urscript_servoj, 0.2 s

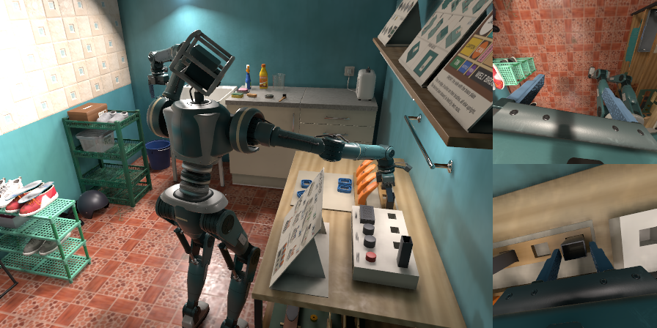R joints 51 78 -65 50 -97 66 49, 374 -734 81, 6 -22 -97, -97 -26 0, 54. L joints 147 -10 110 101 35 78 106, 314 474 412, 0 0 -100, 0 -100 0, 110. Torso joints 393. Base. Camera -1070 -838 870, 79 45 -43, 49 -87 -3
servoj([0.8828, 1.3560, -1.1293, 0.8744, -1.6996, 1.1455, 0.8515]) # right
rq_move(130) # right
servoj([2.5706, -0.1832, 1.9164, 1.7693, 0.6086, 1.3664, 1.8436]) # left
rq_move(0) # left
set_torso([0.393])
set_base([0.000, 0.000, 0.0000])

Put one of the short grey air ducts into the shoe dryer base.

rq_move(222) # right
